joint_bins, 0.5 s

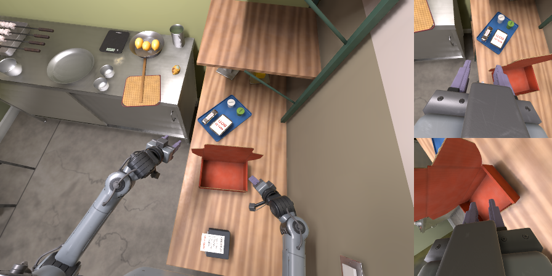R joints -25 0 10 100 -37 -39 62, 363 -198 211, 51 33 -79, -44 -69 -57, 26. L joints -17 25 -12 123 -17 -53 31, 444 194 381, 68 -18 -71, -26 -97 0, 50. Torso joints 771. Base. Camera 215 9 1078, 36 6 -93, 16 -99 0

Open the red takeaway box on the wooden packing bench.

133 148 109 108 115 159 82 70 128 128 128 128 128 128 128 136 128 128 128 128
